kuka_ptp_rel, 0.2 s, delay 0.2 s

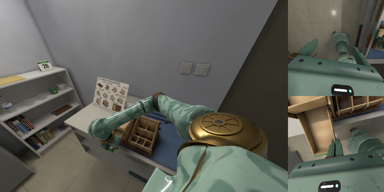R joints 69 40 -87 111 99 -116 4, 408 -203 136, 7 -21 -98, -96 -27 -1, 2. L joints 139 45 -114 107 159 -111 91, 403 220 461, 0 0 -100, 0 -100 0, 110. Torso joints 424. Base. Head -51 33. Camera 95 -69 662, 52 -66 -54, -78 -62 0

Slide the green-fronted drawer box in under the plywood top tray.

R: PTP_REL {A1 -0.60, A2 2.63, A3 0.98, A4 -1.24, A5 -1.05, A6 1.58, A7 -4.55}
R: GRIP(0.4)
L: PTP_REL {A1 -0.04, A2 0.06, A3 -0.01, A4 -0.04, A5 -0.03, A6 -0.02, A7 -0.07}
